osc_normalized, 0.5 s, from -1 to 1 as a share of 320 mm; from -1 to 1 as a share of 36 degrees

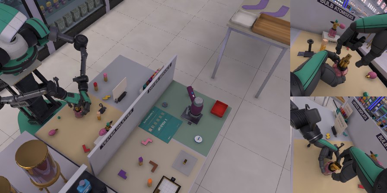R 607 -45 109, -1 -1 -100, 69 73 -1, 34, tips 15 13 125, 15 81 126, 6 44 74, -10 40 66, -21 39 60. L 609 -44 42, 0 -87 -50, -100 0 -1, 49, tips 15 -14 124, 25 -78 125, 7 -80 125, -10 -43 56, -22 -42 51. Base. Camera 1459 -640 1397, -32 54 -78, 84 54 3

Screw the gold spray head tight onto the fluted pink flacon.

[0.008, 0.001, -0.010, 0.001, 0.000, -0.250, 0.53, 0.000, 0.023, 0.000, 0.000, -0.030, 0.000, 0.000, 0.000, 0.000, 0.000, 0.000, 0.000, 0.000, 0.000, 0.000, 0.000, 0.000, 0.000, 0.000, 0.000, 0.000, 0.28, 0.000, 0.000, 0.000, 0.000, 0.000, 0.000, 0.000, 0.000, 0.000, 0.000, 0.000, 0.000, 0.000, 0.000, 0.000, 0.000, 0.000, 0.000]
